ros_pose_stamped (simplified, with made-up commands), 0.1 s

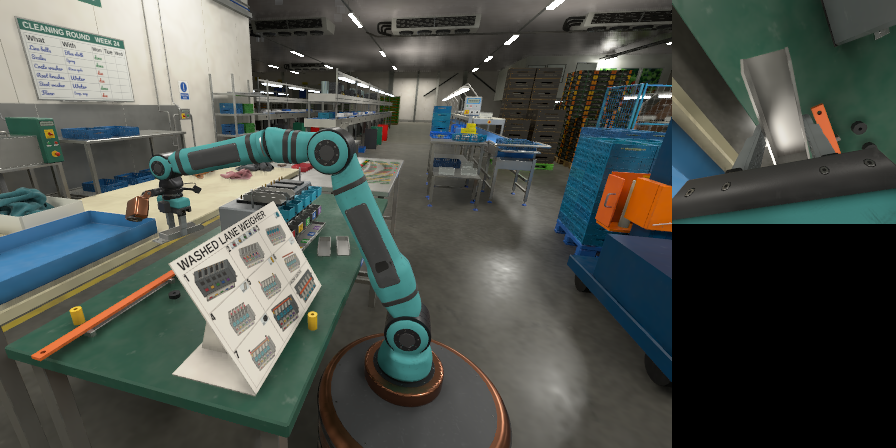R 424 717 116, 0 0 -100, -67 -74 0, 49. Base. Camera -708 437 531, 91 -23 -34, -24 -97 2
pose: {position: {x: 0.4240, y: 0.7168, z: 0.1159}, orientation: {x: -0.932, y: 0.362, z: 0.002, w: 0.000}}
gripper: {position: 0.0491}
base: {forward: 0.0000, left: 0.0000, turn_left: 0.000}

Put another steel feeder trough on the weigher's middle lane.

pose: {position: {x: 0.4369, y: 0.6833, z: 0.1855}, orientation: {x: -0.889, y: 0.457, z: 0.001, w: -0.002}}
gripper: {position: 0.0386}
base: {forward: 0.0000, left: -0.0001, turn_left: 0.000}
